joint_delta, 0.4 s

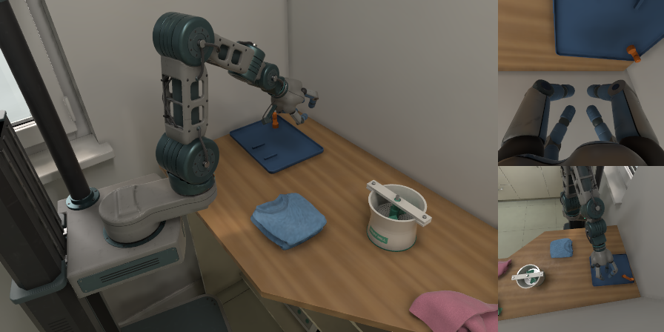R joints 3 -31 3 130 0 2 -36, 640 212 175, 63 33 -70, 23 79 57, 38, tips 0 -29 157, 28 0 158, 0 28 157, -28 0 157. Torso joints 578. Base. Camera 129 -781 793, 24 76 -60, 93 -36 -8

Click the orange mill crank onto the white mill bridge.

R439509579324493711414501t500500500i500500500m500500500r500500500 B500500500
